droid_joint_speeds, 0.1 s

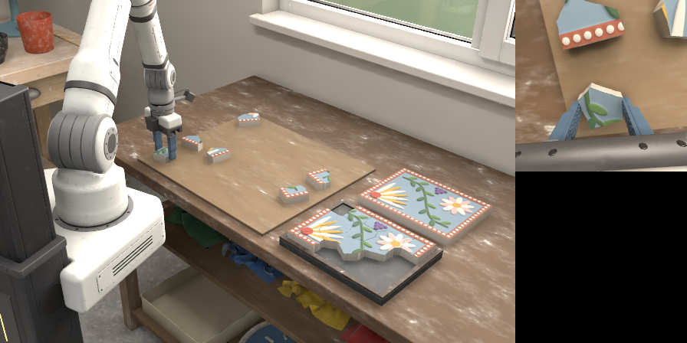R joints -18 39 119 0 22 37, 496 139 31, 0 0 -100, -33 -95 0, 55. Torso joints 527. Base. Camera -742 -825 873, 76 41 -51, 48 -88 1

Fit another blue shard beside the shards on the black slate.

[0.00, -0.16, 0.02, 0.00, 0.14, 0.00, 0.61, 0.000, 0.000, 0.000, 0.00]
